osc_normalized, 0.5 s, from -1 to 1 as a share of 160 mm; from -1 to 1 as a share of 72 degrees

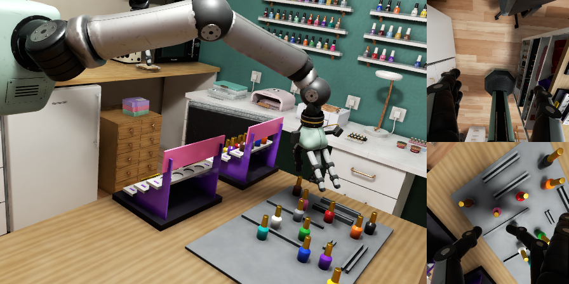R 546 -699 988, 13 -8 -99, -52 -86 0, 43, tips 0 -38 145, 23 102 129, 0 22 147, -23 103 129. L 586 79 1158, 0 0 -100, 0 -100 0, 126, tips 0 76 145, 23 -74 147, 0 -74 147, -23 -74 147. Base. Camera -410 -1034 1397, 77 54 -34, 61 -78 14

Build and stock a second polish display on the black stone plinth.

[0.068, -0.054, -0.119, 0.001, -0.001, -0.017, 0.89, 0.000, 0.104, -0.024, 0.000, -0.014, 0.013, 0.000, -0.144, -0.050, 0.000, -0.019, 0.019, -0.001, 0.001, 0.002, 0.000, 0.000, 0.000, -1.00, 0.000, 0.000, 0.000, 0.000, 0.000, 0.000, 0.000, 0.000, 0.000, 0.000, 0.000, 0.000, 0.000, 0.000, 0.000]
